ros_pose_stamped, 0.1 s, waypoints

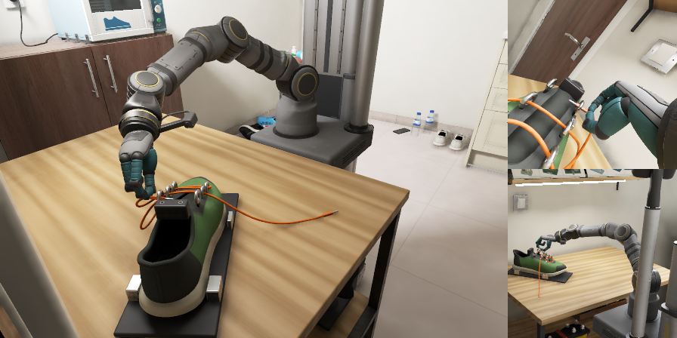R 692 146 921, 28 40 -87, 72 52 46, 0, tips 14 32 91, 16 43 92, 6 38 53. Base. Camera 893 537 1193, -66 -57 -48, -64 77 -4
pose: {position: {x: 0.6924, y: 0.1461, z: 0.9207}, orientation: {x: 0.423, y: 0.871, z: 0.248, w: 0.039}}
gripper: {position: 0.0000}
thumb: {thumb_x: 0.0144, thumb_y: 0.0320, thumb_z: 0.0909}
index: {index_x: 0.0158, index_y: 0.0430, index_z: 0.0923}
middle: {middle_x: 0.0055, middle_y: 0.0381, middle_z: 0.0528}
base: {forward: 0.0000, left: 0.0000, turn_left: 0.000}

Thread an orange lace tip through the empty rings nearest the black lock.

pose: {position: {x: 0.6883, y: 0.1503, z: 0.9199}, orientation: {x: 0.425, y: 0.870, z: 0.247, w: 0.041}}
thumb: {thumb_x: 0.0155, thumb_y: 0.0414, thumb_z: 0.0856}
index: {index_x: 0.0181, index_y: 0.0338, index_z: 0.0859}
middle: {middle_x: 0.0055, middle_y: 0.0374, middle_z: 0.0526}
base: {forward: -0.0001, left: 0.0002, turn_left: 0.001}
